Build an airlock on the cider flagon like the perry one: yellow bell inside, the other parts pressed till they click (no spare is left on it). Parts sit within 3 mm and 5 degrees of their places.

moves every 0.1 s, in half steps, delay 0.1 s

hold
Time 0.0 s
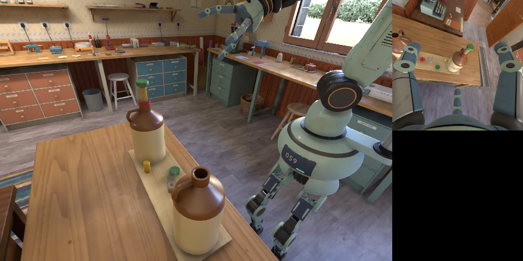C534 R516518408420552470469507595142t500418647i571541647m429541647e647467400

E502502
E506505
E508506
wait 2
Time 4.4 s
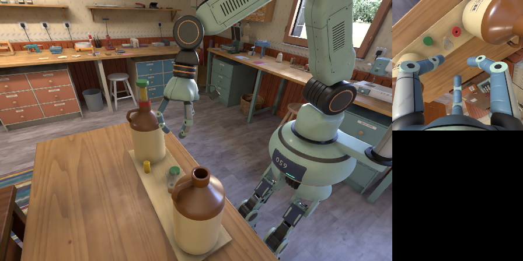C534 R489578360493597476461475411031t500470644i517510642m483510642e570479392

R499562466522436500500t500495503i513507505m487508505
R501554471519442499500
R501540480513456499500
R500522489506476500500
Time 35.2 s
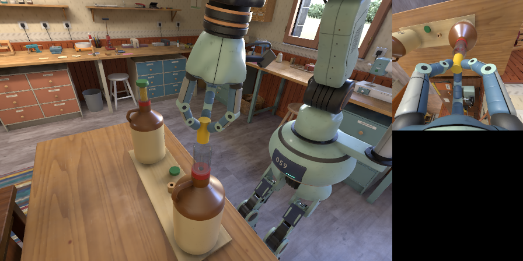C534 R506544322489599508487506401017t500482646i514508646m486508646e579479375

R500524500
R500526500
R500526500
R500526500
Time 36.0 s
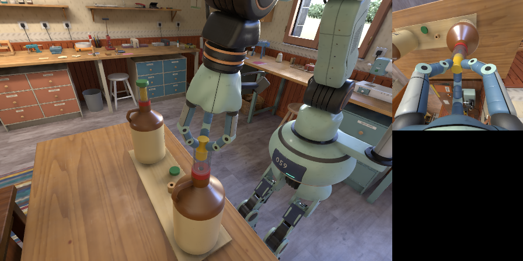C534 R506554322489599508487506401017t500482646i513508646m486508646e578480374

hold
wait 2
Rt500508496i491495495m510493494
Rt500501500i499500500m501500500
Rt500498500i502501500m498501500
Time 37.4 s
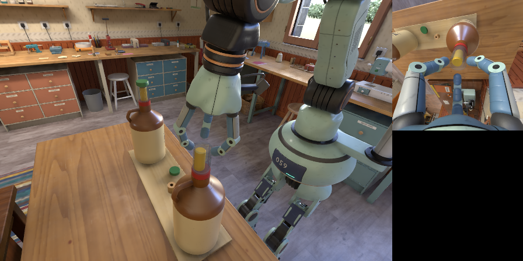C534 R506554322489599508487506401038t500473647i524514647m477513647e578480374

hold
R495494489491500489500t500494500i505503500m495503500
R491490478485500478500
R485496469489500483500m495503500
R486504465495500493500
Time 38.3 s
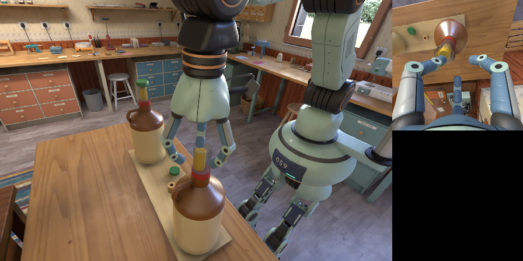C534 R503556315500600500487500401050t500467647i529517647m471516647e570486370

R506506500
R512502497
R510502498t500499500
R506502498
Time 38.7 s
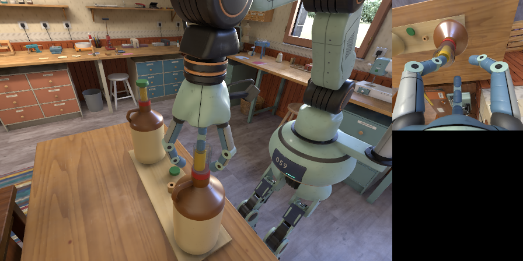C534 R504557315500600500487500401050t500468646i529517647m471516647e572485370

R504498498
R502490499
R500480500
R500476500
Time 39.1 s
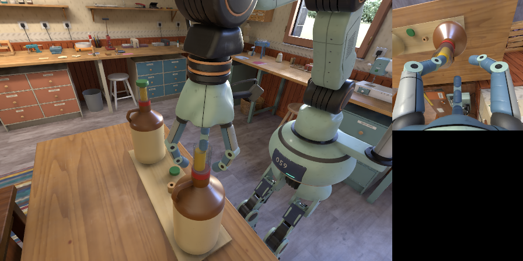C534 R505556315500600500487500401050t500467646i529517647m471516647e572485370

R500484500
R500494500
hold
hold
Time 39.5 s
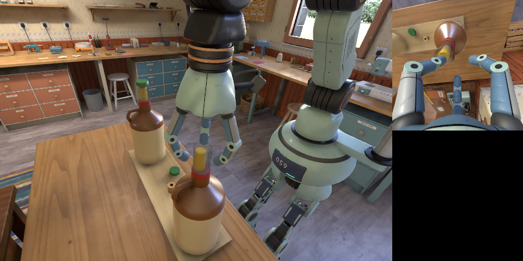C534 R505553315500600500487500401050t500467646i529517647m471516647e572485370

R492504501
R488510503
R488516503
R494520500
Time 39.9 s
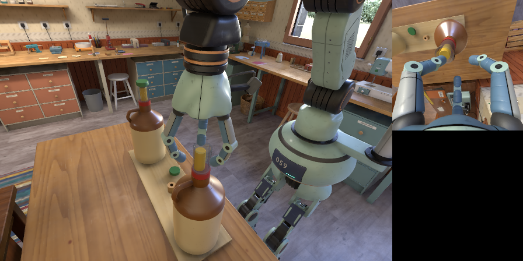C534 R503555315500600500487500401050t500467646i529517647m471516647e571486370

R498516501
R500510500
R506506500
R510504498
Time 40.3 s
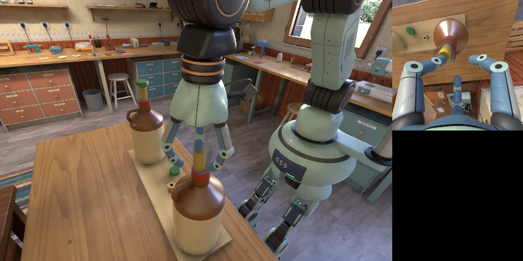C534 R503557315500600500487500401050t500467646i529517647m471516647e571486370

R510502498
hold
R504498498
R502492499
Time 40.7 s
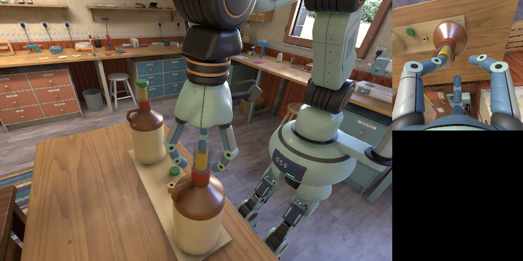C534 R505557315500600500487500401050t500467646i529517647m471516647e572485370

R500480500
R500474500
R500482500
hold
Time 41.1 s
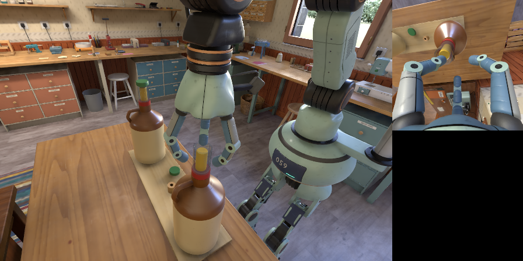C534 R505553315500600500487500401050t500467646i529517647m471516647e572485370

hold
hold
R499478503t500498500i502501500m498502500
R497456510
R495456524t500498500
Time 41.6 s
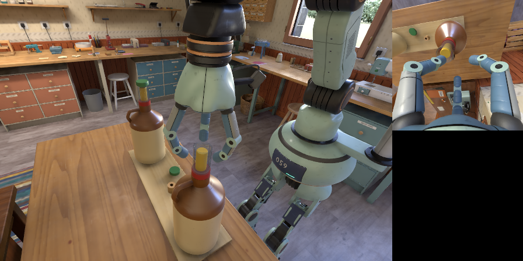C534 R504548315500600500487500401053t500465646i530517647m470517647e572485371

R489472543
R482502568
R477526587500498500500
R476548594
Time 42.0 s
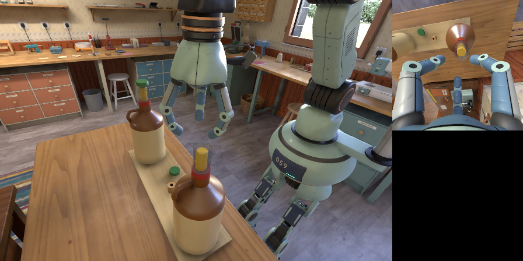C534 R501548330500600500488500401055t500465646i530518647m469518647e574481378

R474562595
R475574592502498499500
R476580585
R477586581
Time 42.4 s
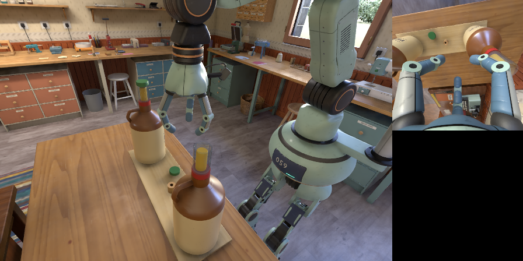C534 R495563350500600500489500401055t500465646i530518647m469518647e572479385

R478588578500500500500
R480592573500498500500
R480598568
R479602560
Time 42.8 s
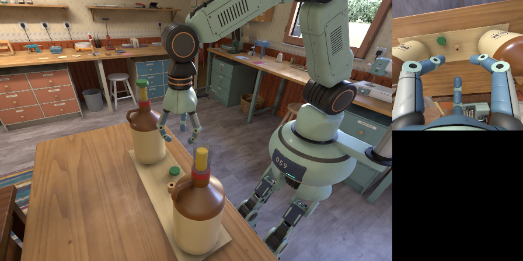C534 R490584366500600500490500401055t500465646i530518647m469518647e566483388

R480606556
R482610551
R483608544
R487604531
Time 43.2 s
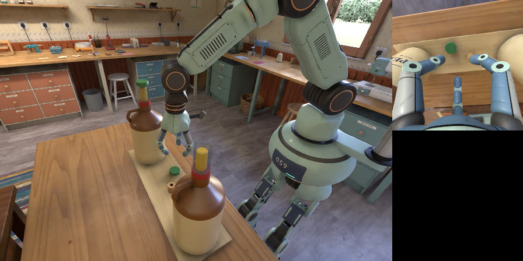C534 R486608378501600500490500401055t500465646i531518647m469518647e554492390

R488598522
R492576512
R496552506
R499524503
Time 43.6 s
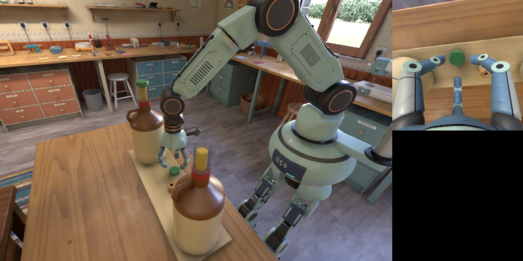C534 R484625381500600500490500401055t500465646i531518647m469518647e546501390

hold
hold
hold
hold
R499510498
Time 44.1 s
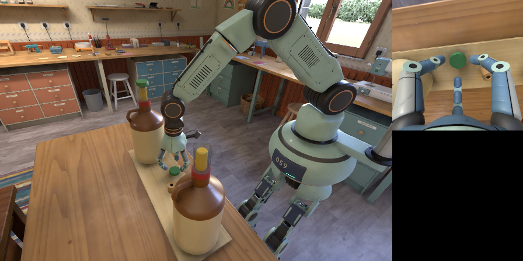C534 R484626381500600500490500401055t500465646i531518647m469518647e545501390

R499522498
R499526498
R500526500
R500520500
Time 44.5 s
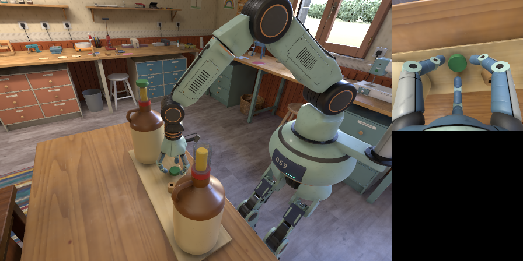C534 R484631381500600500489500401055t500465646i531518647m469518647e543504390

R500512500
hold
R500502500
Rt500506500i495497500m505497500
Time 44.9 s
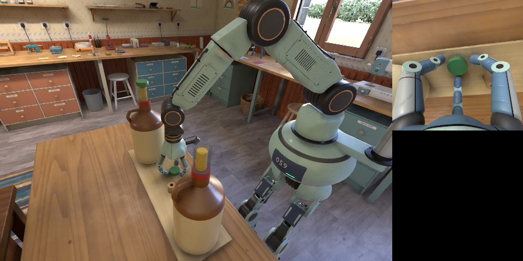C534 R484633381500600500489500401055t500465646i531518647m469518647e542505389

Rt500512500i489494500m510494500
Rm510494500
Rt500511496i485491494m515491494
Rt500524488i469482480m531482481
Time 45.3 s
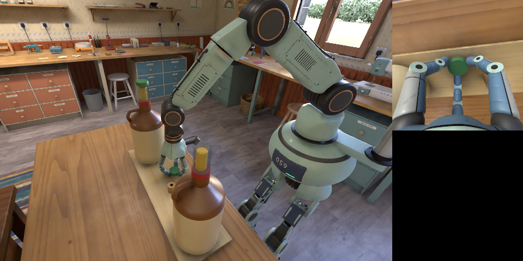C534 R484633381500600500489500401037t500474647i523513647m476514647e542505389

Rt500533479i460477466m541477467
Rt500533480i460478468
Rt500534479i459477465m542477465
Rt500535477i457476462m544475461
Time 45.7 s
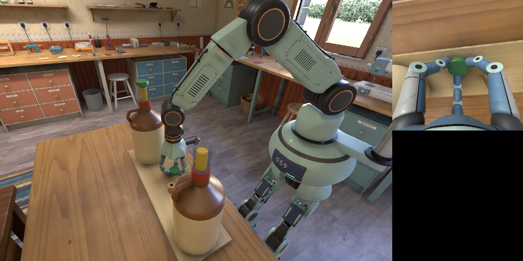C534 R484633381500600500489500401034t500476645i522513645m477513646e542505389

Rt500536476i456475460m545475459
hold
Ri456474459m545474458
Rt500536476i455474458
R500496500
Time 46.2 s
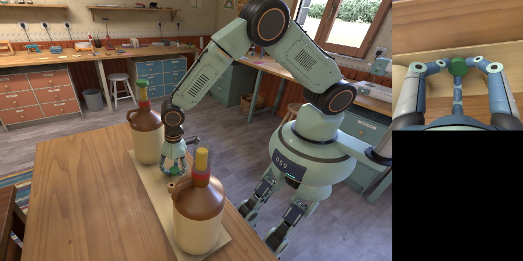C534 R484633381500600500489500401034t500476644i522513645m477513646e542505389

R501480497m546474457
R504458494
R508432484
R510412472
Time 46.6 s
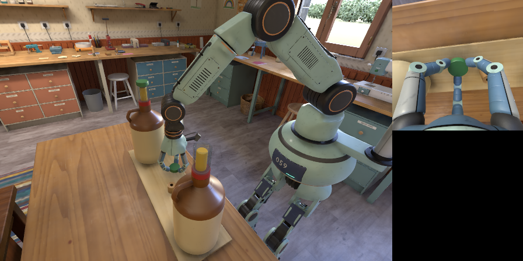C534 R485624379500600500489500401034t500477644i522513645m477513646e547500389

R513398462
R516394459
R517390456
R516394455
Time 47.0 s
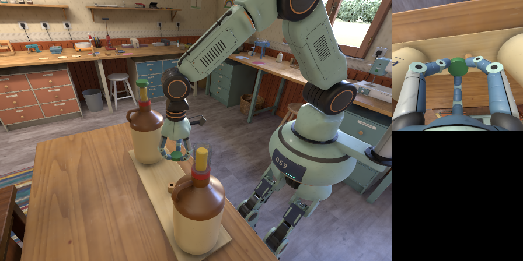C534 R488600370500600500490500401034t500477644i522513645m477513646e559488388

R516394450
R520396449
R521398446
R521400440
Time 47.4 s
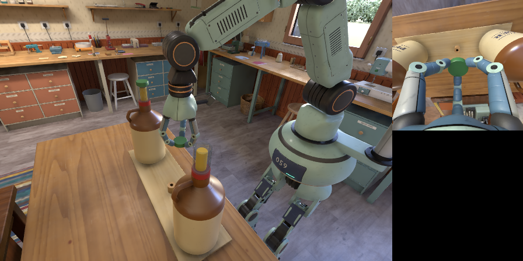C534 R492577359500600500490500401034t500477644i522513645m477513646e569481386

R522402437
R525408434
R526412425
R528422420
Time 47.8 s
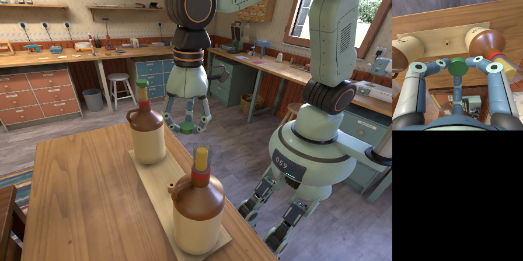C534 R498556344500600500490500401034t500477644i522513645m477513646e575479383

R531440416498500501500
R531460416
R524480432
R517494452
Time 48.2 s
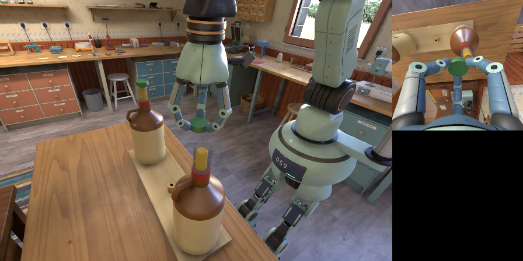C534 R505546326500600500490500401034t500477644i522513645m477513646e576480377

R509500475
hold
hold
hold
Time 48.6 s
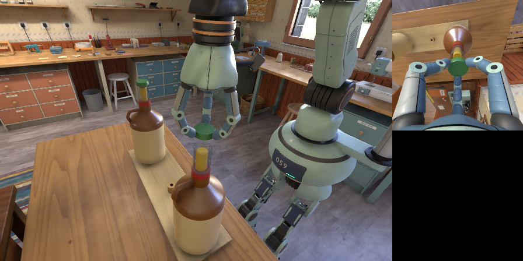C534 R506546323500600500490499401034t500477644i522513645m477513646e576480376

hold
R499514503497500503500
R499528503492500507500
R501530502494500507500t500536477m546475456
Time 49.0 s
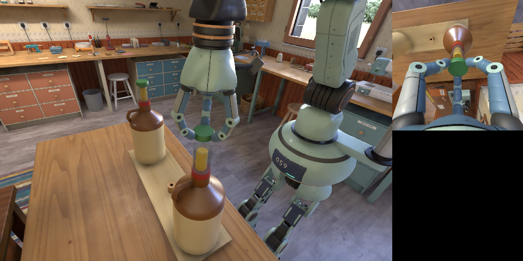C534 R505549323497600497490497401034t500477644i522513645m477513646e577479377

R503526501
R500522500
R499518498
R500516500
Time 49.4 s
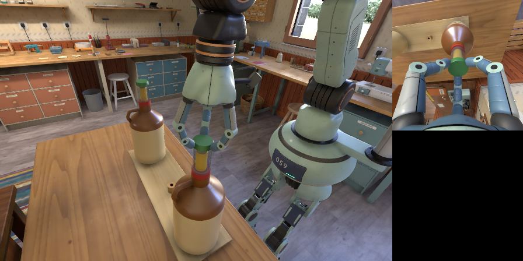C534 R506554323496600496490496401034t500476644i522512645m478513645e578479378

R500518500
R500522500
R499528498i454475457m546474456
R497536499t500537474i454473456m546473456
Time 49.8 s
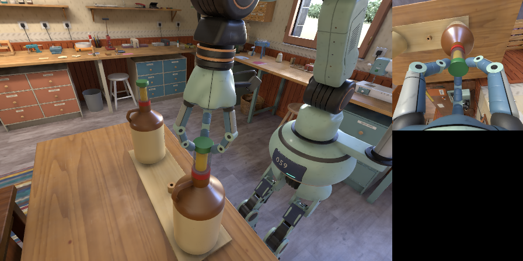C534 R506555323495600496490495401034t500477644i522513645m478514645e577479378

R497542499
hold
hold
R498524496
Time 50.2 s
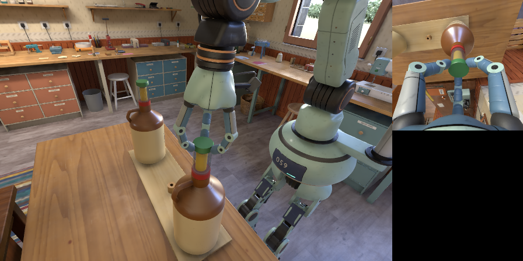C534 R506556324495600495490494401033t500478643i522513644m478515645e578479378

R498508496
R497500497
R499496498
hold
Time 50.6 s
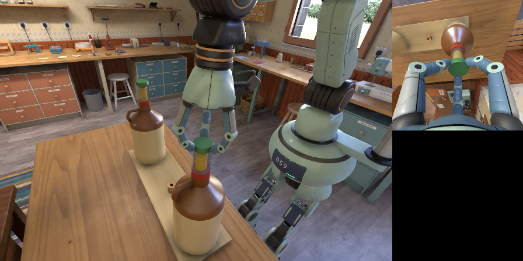C534 R506555323496600496490496401034t500477643i522512645m478514645e577479378

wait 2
R499502498t500530483i461478470m539477470
R500500500t500511495i484491493m516491493
Rt500499500i500500501m499500500
Rt500497500i502501500m498501500
Rt500496500i504502500m497502500
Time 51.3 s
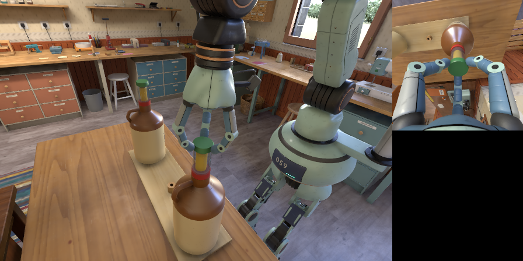C534 R506555323496600496490496401039t500474644i524513646m476515646e578479378

Rt500492501i507504500m494503500
Rt500490502i507505500m493503500
Rt500494502i504503500m495502500
R500496500t500493501i506504500m494503500
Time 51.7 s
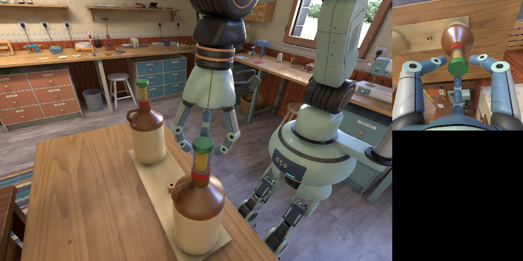C534 R506555323496600496490496401055t500465646i531518646m469518646e578479378

R503474503499500503500t500490501i509505501m491505501
R509452507496500506500
R527442519485500521500m495503500
R543448532474500537500
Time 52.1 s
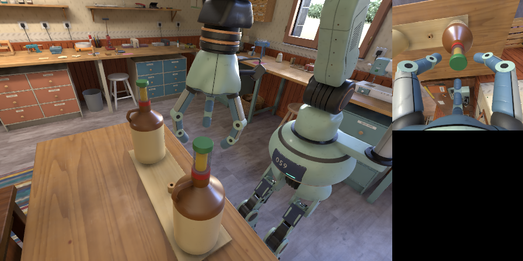C534 R508546325488599491490490401073t500456647i539522647m461522647e585474383

R561462544468500543500t500499500
R570480549466500544500
R568496550470500543500
R565504549473500539500
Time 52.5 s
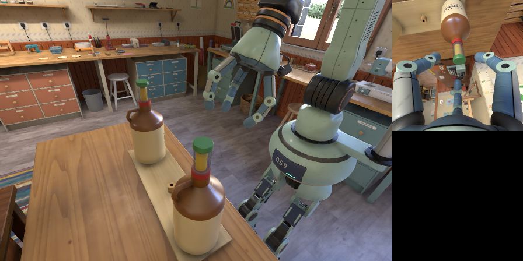C534 R521540335456584468498464407074t500455647i539523647m461523647e615464406

R557508539477500529500
R543510530483500522500
R521508513
R505504502
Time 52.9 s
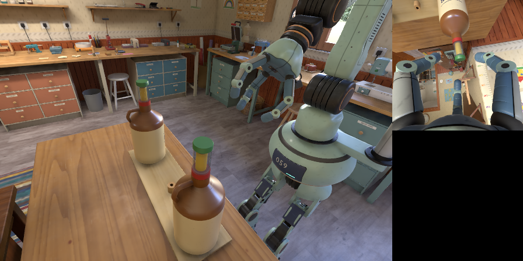C534 R530541341443571458505452412074t500455647i539523647m461523647e630466417

hold
R498500501500500500500
hold
hold
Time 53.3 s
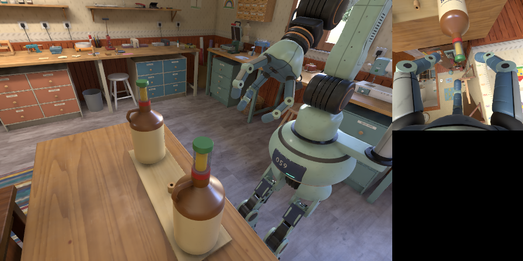C534 R530541341443571458505452412074t500455647i539523647m461523647e630466417

hold
hold
hold
hold
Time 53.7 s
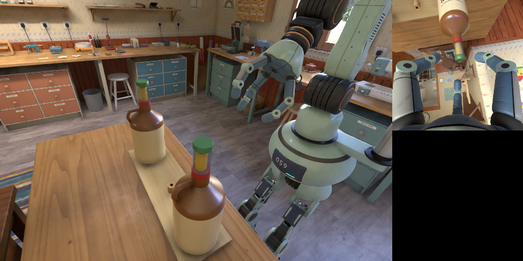C534 R530541341443571458505452412074t500455647i539523647m461523647e630466417

hold
hold
hold
hold
